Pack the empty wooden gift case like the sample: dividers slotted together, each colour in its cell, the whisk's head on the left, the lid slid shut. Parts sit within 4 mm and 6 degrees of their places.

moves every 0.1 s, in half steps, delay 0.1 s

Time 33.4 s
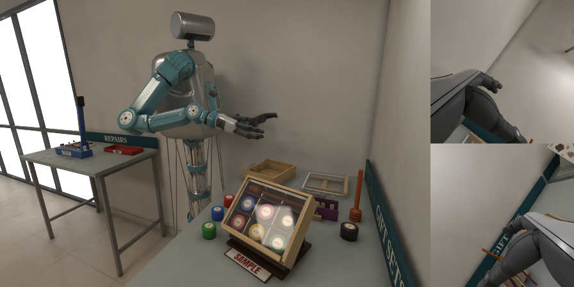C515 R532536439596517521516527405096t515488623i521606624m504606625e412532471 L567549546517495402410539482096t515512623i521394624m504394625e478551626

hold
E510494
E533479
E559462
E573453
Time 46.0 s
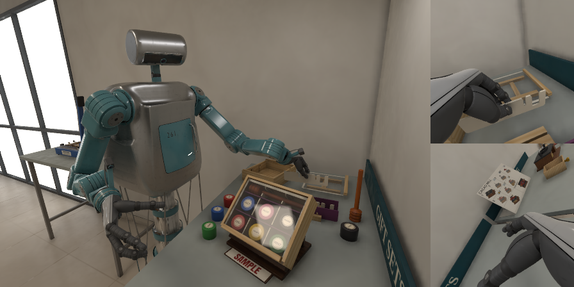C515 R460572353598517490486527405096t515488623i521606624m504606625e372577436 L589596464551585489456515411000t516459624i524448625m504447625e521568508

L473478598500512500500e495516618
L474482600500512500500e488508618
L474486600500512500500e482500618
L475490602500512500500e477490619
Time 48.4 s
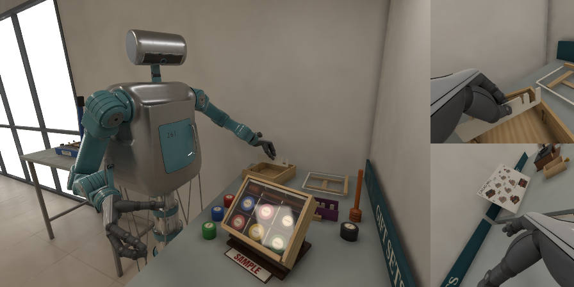C515 R460572353598517490486527405096t515488623i521606624m504606625e372577436 L572598526543587474434510425000t516459624i519447625m504448624e505550585

L500522500
L501518498
L503510497
L503504497
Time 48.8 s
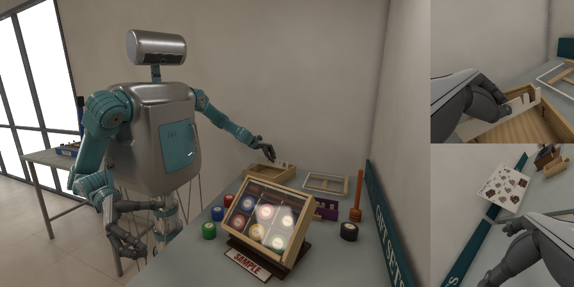C515 R460572353598517490486527405096t515488623i521606624m504606625e372577436 L572601525543587474434510425000t516459624i519447625m504448624e504552584

L503504497t503472486m501509495
L503510497
L501518498
L499526502
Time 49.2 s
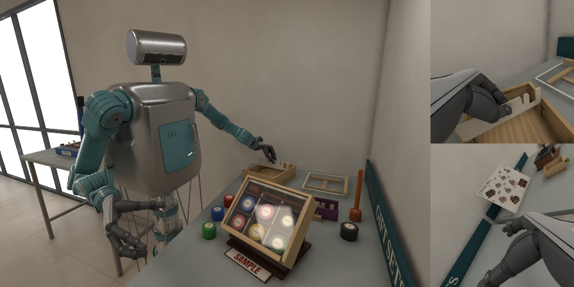C515 R460572353598517490486527405096t515488623i521606624m504606625e372577436 L573603525543587474434510425000t516459624i519447625m505448624e503553583

L499530502
L499534502
L500534500e497512495
L499532502
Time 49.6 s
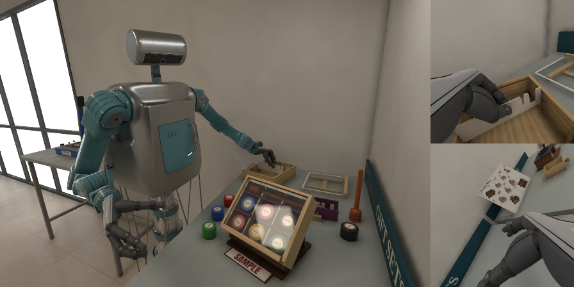C515 R460572353598517490486527405096t515488623i521606624m504606625e372577436 L572610525543587474434510425000t516459624i519447625m505448624e502557582

L500524500
L498514499
L500504500
hold
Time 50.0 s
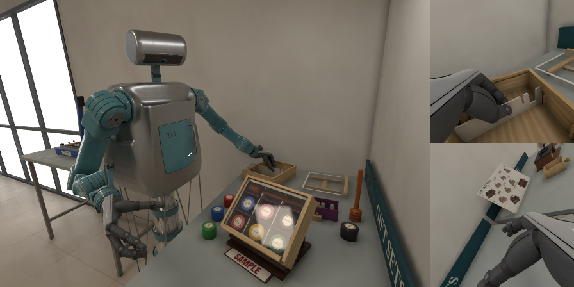C515 R459572353598517490486527405096t515488623i521606624m504606625e372577436 L572614525543587474434510425000t516459624i519447625m505448624e501559581

Lt502472486m500509496
hold
L500498500
L500492500
L500480500
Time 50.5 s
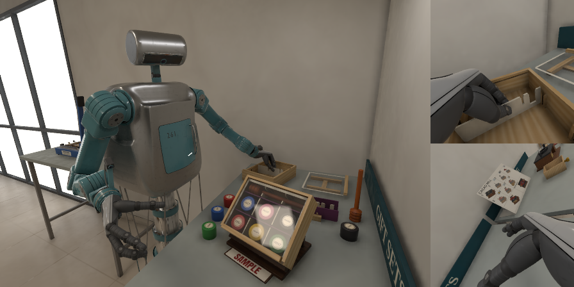C515 R460572353598517490486527405096t515488623i521606624m504606625e372577436 L572614525542587474434510425000t515459624i519447625m504448625e501558581

L500466500
L500456500
L500450500
L500450500e515470510
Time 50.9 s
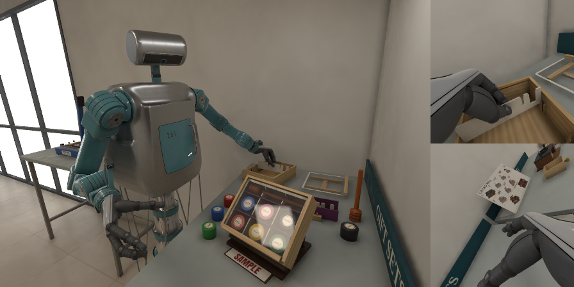C515 R460572353598517490486527405096t515488623i521606624m504606625e372577436 L572606525543587474434510425000t515459624i519447625m504448625e502556582

L500450500
L501450498
L500452500
L500460500
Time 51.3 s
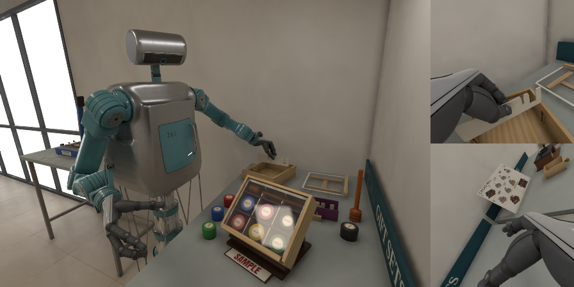C515 R460572353598517490486527405096t515488623i521606624m504606625e372577436 L572595525543587474434510425000t515459624i519447625m504448625e505550585

L500474500t501473487
L500486500
L500494500
hold
